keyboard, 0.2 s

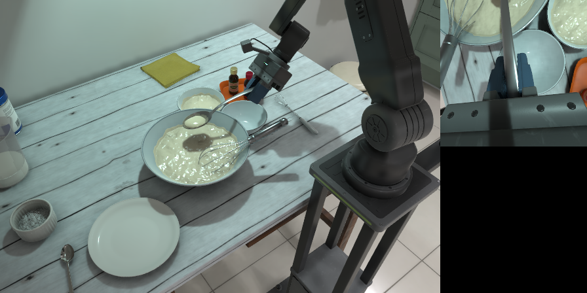R 76 614 792, -58 72 -36, -46 7 88, 14. Camera 1506, -1 71 70, 100 1 0

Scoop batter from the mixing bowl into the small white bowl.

> d2 r1 w1 x14
